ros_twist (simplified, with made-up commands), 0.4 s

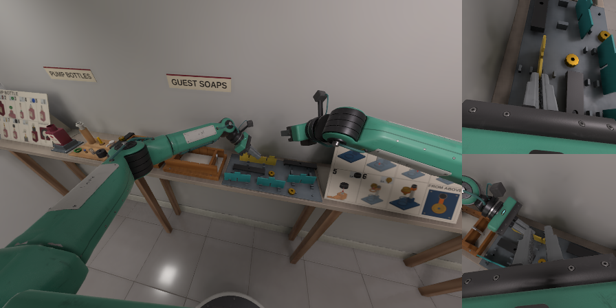R 637 -163 1043, 75 35 -57, 42 -91 0, 18. L 706 -79 864, -10 -76 -64, -99 14 0, 3. Base. Camera 140 5 1351, 76 6 -65, 8 -100 0

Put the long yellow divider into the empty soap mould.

right_twist: {linear: {x: 0.000, y: 0.000, z: 0.000}, angular: {x: 0.00, y: 0.00, z: 0.00}}
right_gripper: {position: 0.018}
left_twist: {linear: {x: -0.001, y: 0.000, z: 0.054}, angular: {x: 0.00, y: 0.00, z: 0.00}}
left_gripper: {position: 0.000}
cmd_vel: {linear: {x: 0.000, y: 0.000}, angular: {z: 0.000}}
